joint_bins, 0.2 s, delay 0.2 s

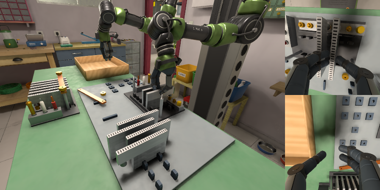R joints 3 14 90 -40 -95 -106, 556 -313 169, 0 0 -100, -12 99 0, 28, tips 0 -23 145, 12 22 146, -12 23 147. L joints -21 6 91 -29 -106 -75, 474 98 108, 0 -18 -98, 0 98 -18, 14, tips 0 16 145, 12 -15 146, -12 -15 146. Torso joints 824. Base. Camera 804 479 348, -48 -74 -47, -85 53 2

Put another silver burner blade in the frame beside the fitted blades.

128 128 128 128 128 128 57 128 128 128 128 128 128 128 128 128 129 129 133 127 124 124 32 128 128 128 128 128 128 128 128 128 128 128 128 128
